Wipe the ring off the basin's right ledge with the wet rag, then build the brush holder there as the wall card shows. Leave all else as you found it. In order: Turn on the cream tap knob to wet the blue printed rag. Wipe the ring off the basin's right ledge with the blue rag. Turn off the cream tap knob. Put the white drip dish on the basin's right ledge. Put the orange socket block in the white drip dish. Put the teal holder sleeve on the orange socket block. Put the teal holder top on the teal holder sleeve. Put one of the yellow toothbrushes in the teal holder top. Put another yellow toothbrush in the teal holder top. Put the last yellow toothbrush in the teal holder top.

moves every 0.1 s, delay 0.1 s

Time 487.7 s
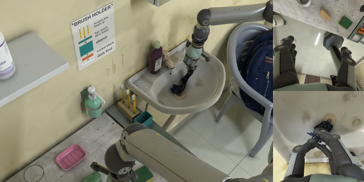C548 R570778540496600505430500429000t500494643i523495644m500511649r477495644e642682524 L488726343501600501551499586126t500576645i523426647m500426647r477426647e544628297

hold
hold
hold
hold
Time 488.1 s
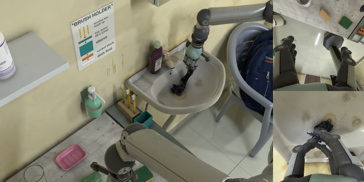C548 R570778540496600505430500429000t500494643i523495644m500511649r477495644e642682523 L488726343501600501551499586126t500576645i523426647m500426647r477426647e544628297

hold
hold
hold
hold
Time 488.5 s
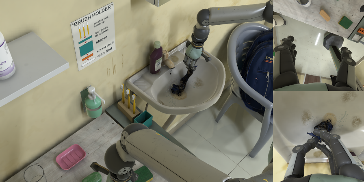C548 R570778540496600505430500429000t500494643i523495644m500511649r477495644e642682523 L488726343501600501551499586126t500576645i523426647m500426647r477426647e544628297

hold
hold
hold
hold
